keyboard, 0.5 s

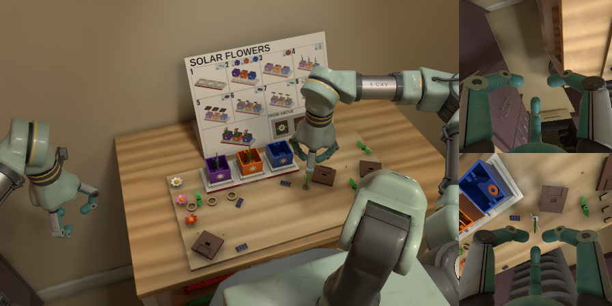R 183 734 654, 1 100 0, 71 0 -70, 24, tips 0 -20 133, 17 10 133, -17 10 132. L -365 701 476, 0 100 0, 82 -1 57, 42, tips 0 29 133, 25 -14 133, -25 -14 133. Base. Camera 847, -2 73 69, 100 3 0

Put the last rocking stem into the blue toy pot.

R> f31 k1 e1
